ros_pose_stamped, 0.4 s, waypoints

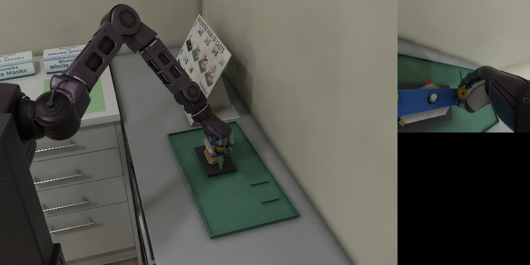R 237 -575 102, 0 -1 -100, -47 -88 0, 19, tips 10 23 104, 20 54 105, 4 56 105, -8 36 47, -18 35 43. Base. Camera -825 -430 903, 82 -6 -57, -9 -100 -3
pose: {position: {x: 0.2374, y: -0.5747, z: 0.1022}, orientation: {x: 0.971, y: -0.240, z: 0.001, w: 0.003}}
gripper: {position: 0.0192}
thumb: {thumb_x: 0.0103, thumb_y: 0.0231, thumb_z: 0.1035}
index: {index_x: 0.0199, index_y: 0.0536, index_z: 0.1049}
middle: {middle_x: 0.0038, middle_y: 0.0561, middle_z: 0.1053}
ring: {ring_x: -0.0082, ring_y: 0.0362, ring_z: 0.0471}
little: {little_x: -0.0182, little_y: 0.0349, little_z: 0.0429}
base: {forward: 0.0000, left: 0.0000, turn_left: 0.000}

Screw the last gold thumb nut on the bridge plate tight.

pose: {position: {x: 0.2364, y: -0.5739, z: 0.1025}, orientation: {x: 0.971, y: -0.241, z: 0.000, w: 0.002}}
gripper: {position: 0.0236}
thumb: {thumb_x: 0.0102, thumb_y: 0.0196, thumb_z: 0.1036}
index: {index_x: 0.0203, index_y: 0.0569, index_z: 0.1050}
middle: {middle_x: 0.0037, middle_y: 0.0595, middle_z: 0.1055}
ring: {ring_x: -0.0083, ring_y: 0.0364, ring_z: 0.0470}
little: {little_x: -0.0177, little_y: 0.0341, little_z: 0.0436}
base: {forward: 0.0000, left: 0.0001, turn_left: 0.000}
